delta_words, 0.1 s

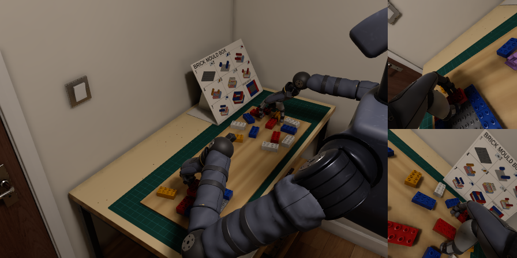R 315 801 1297, 0 100 -1, -84 0 54, 74, tips 15 2 124, 24 91 125, 7 91 125, -10 41 66, -21 39 60. L -24 789 864, 0 100 0, 84 0 -54, 26, tips 15 -25 124, 23 -66 125, 5 -66 125, -10 -43 56, -22 -42 51. Camera 852, -2 55 84, 100 4 0

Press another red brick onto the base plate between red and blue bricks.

R near 1 tipaway 0 open 1t500499500i500500500m500500500r500500500l500500500 L right 0 close 15t503470489i499514495m500515494r500501500l501501500
